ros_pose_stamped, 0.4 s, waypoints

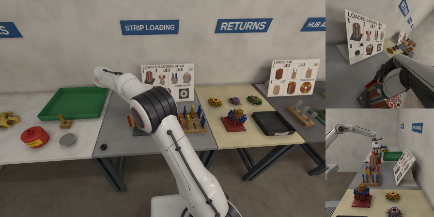R 692 255 166, 4 -3 -100, 37 -93 4, 8, tips 22 51 176, 35 80 178, 10 81 178, -14 61 79, -31 59 72. Base. Camera 24 151 756, 72 -6 -69, -9 -100 0
pose: {position: {x: 0.6921, y: 0.2549, z: 0.1656}, orientation: {x: 0.982, y: 0.187, z: 0.017, w: 0.019}}
gripper: {position: 0.0076}
thumb: {thumb_x: 0.0221, thumb_y: 0.0515, thumb_z: 0.1760}
index: {index_x: 0.0345, index_y: 0.0800, index_z: 0.1782}
middle: {middle_x: 0.0102, middle_y: 0.0807, middle_z: 0.1776}
ring: {ring_x: -0.0143, ring_y: 0.0607, ring_z: 0.0794}
little: {little_x: -0.0311, little_y: 0.0593, little_z: 0.0721}
base: {forward: 0.0000, left: 0.0000, turn_left: 0.000}

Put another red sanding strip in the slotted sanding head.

pose: {position: {x: 0.6922, y: 0.2550, z: 0.1682}, orientation: {x: 0.982, y: 0.187, z: 0.017, w: 0.019}}
gripper: {position: 0.0148}
thumb: {thumb_x: 0.0221, thumb_y: 0.0487, thumb_z: 0.1760}
index: {index_x: 0.0345, index_y: 0.0854, index_z: 0.1782}
middle: {middle_x: 0.0100, middle_y: 0.0843, middle_z: 0.1776}
ring: {ring_x: -0.0143, ring_y: 0.0582, ring_z: 0.0854}
little: {little_x: -0.0306, little_y: 0.0573, little_z: 0.0771}
base: {forward: -0.0003, left: -0.0001, turn_left: 0.000}
